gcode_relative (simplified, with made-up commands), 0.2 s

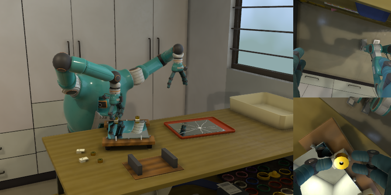R 357 -89 62, 1 1 -100, -48 88 0, 30, tips 0 -24 129, 12 23 131, -12 23 130. L 270 450 171, -1 0 -100, 0 -100 0, 126, tips 0 75 145, 12 -74 147, -12 -74 147. Base. Camera 1829 -1001 640, -77 59 -26, 61 79 0

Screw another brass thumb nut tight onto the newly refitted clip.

T1 G91 G1 X0.0 Y0.0 Z0.0 A0.0 B0.0 C5.7 S29.5
